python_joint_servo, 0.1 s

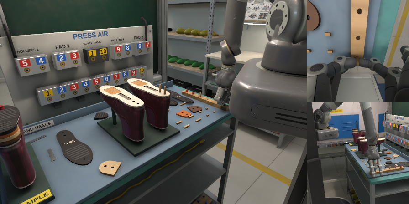R joints 56 47 -7 119 8 14 33, 260 -409 44, -2 -6 -100, -33 -94 6, 1, tips 0 -14 157, 30 106 170, 0 10 159, -30 106 170. Torso joints 850. Base. Camera 108 547 479, 47 -78 -42, -86 -51 -2
arm.servo_j([0.972, 0.822, -0.128, 2.074, 0.147, 0.251, 0.583])
arm.gripper.move(0.001)
arm.move_thumb(0.000, -0.014, 0.157)
arm.move_index(0.030, 0.106, 0.170)
arm.move_middle(0.000, 0.010, 0.159)
arm.move_ring(-0.030, 0.106, 0.170)
torso.move(0.850)
base.move(0.000, 0.000, 0.000)

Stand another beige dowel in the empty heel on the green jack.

arm.servo_j([0.971, 0.818, -0.129, 2.076, 0.146, 0.255, 0.583])
arm.gripper.move(0.000)
arm.move_thumb(0.000, 0.007, 0.143)
arm.move_index(0.030, 0.098, 0.175)
arm.move_middle(0.000, -0.023, 0.133)
arm.move_ring(-0.030, 0.098, 0.175)
